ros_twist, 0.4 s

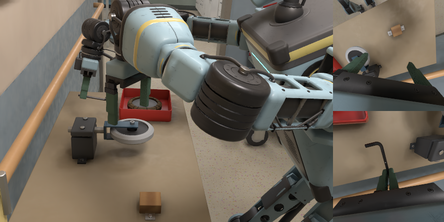R 662 -184 102, 19 20 -96, -14 97 18, 6. L 501 168 220, 1 0 -100, 55 83 1, 110. Base. Camera 473 927 580, -7 -90 -43, -100 5 6

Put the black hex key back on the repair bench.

right_twist: {linear: {x: -0.004, y: -0.043, z: -0.109}, angular: {x: -0.46, y: 0.33, z: 0.36}}
right_gripper: {position: 0.000}
left_twist: {linear: {x: 0.000, y: 0.000, z: 0.000}, angular: {x: 0.00, y: 0.00, z: 0.00}}
left_gripper: {position: 0.110}
cmd_vel: {linear: {x: 0.000, y: 0.000}, angular: {z: 0.000}}
